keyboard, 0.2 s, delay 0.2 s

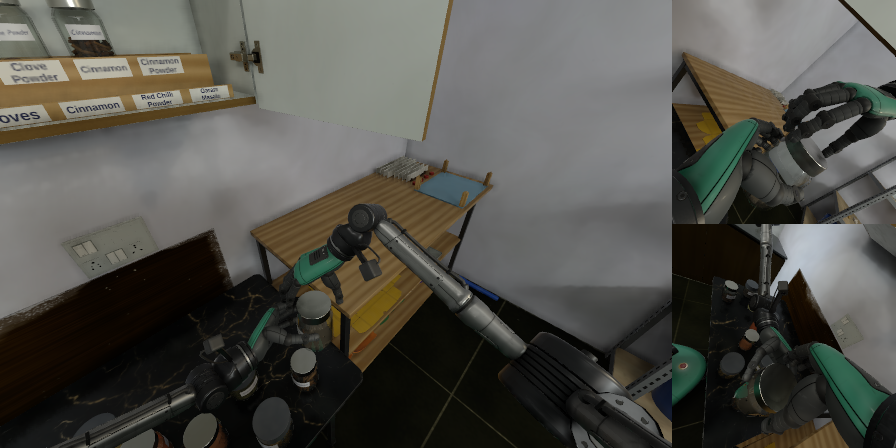R -45 448 344, 0 100 0, -99 0 -14, 90, tips 15 -5 124, 21 100 125, 4 100 126, -13 100 122, -28 100 105. L -56 501 340, 98 7 18, 18 0 -98, 74, tips 15 -3 125, 21 -92 125, 4 -92 125, -13 -91 122, -27 -88 109. Base. Head 0 36. Camera 1530, 0 58 81, 100 0 0

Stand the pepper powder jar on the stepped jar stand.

R> d25 r24 w20 e10 j2 L> a12 r15 w7 q2 j1 x15
